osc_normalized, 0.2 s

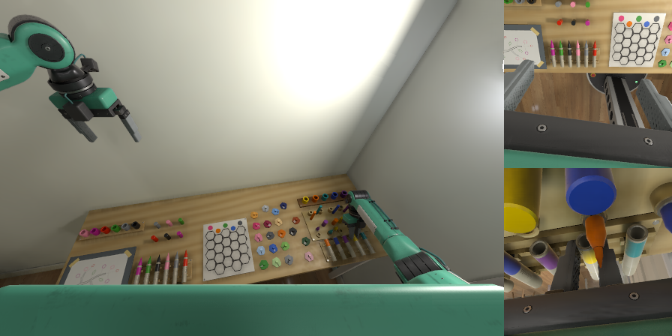R 445 -502 23, -51 -9 -86, 17 -99 0, 18. L 502 366 599, 0 0 -100, 0 -100 0, 110. Base. Head 0 49. Camera 133 0 902, 65 0 -76, 0 -100 0

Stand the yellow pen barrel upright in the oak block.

[0.001, -0.003, 0.026, 0.000, -0.006, 0.000, 0.75, 0.000, 0.000, 0.000, 0.000, 0.000, 0.000, -1.00, 0.000, 0.000, 0.000, 0.000, 0.000]
